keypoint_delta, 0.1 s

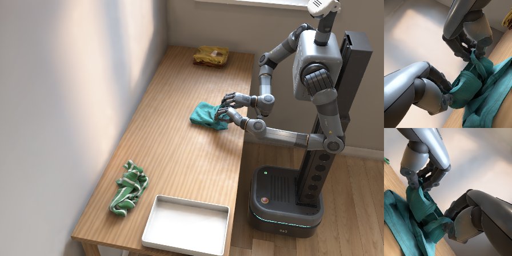R 188 1135 1464, -76 59 28, -64 -75 -15, 0, tips 17 45 120, 25 60 125, 6 60 124, -13 54 121. L 149 1138 1358, -76 59 26, 39 75 -54, 0, tips 17 -46 120, 25 -60 125, 6 -58 124, -13 -53 121. Base. Camera 1208, 1 66 75, 100 -1 0

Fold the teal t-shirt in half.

R499500501503504501497497499t504525486i498479491m500490496r500501500 L499499502t505476486i498521491m500510495r500500500 B500500500
